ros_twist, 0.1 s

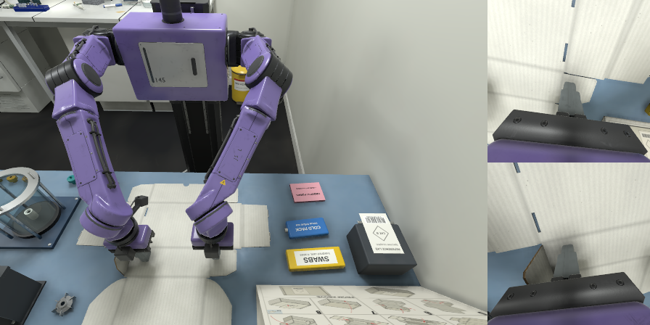R 631 -42 15, 1 8 -100, 1 100 8, 0. L 631 150 32, 0 -1 -100, 1 100 -1, 0. Base. Camera 883 212 655, -68 2 -73, 1 100 2

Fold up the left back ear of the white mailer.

right_twist: {linear: {x: 0.000, y: 0.000, z: 0.000}, angular: {x: 0.00, y: 0.00, z: 0.00}}
right_gripper: {position: 0.000}
left_twist: {linear: {x: 0.005, y: 0.128, z: -0.005}, angular: {x: 0.00, y: 0.00, z: 0.00}}
left_gripper: {position: 0.000}
cmd_vel: {linear: {x: 0.000, y: 0.000}, angular: {z: 0.00}}
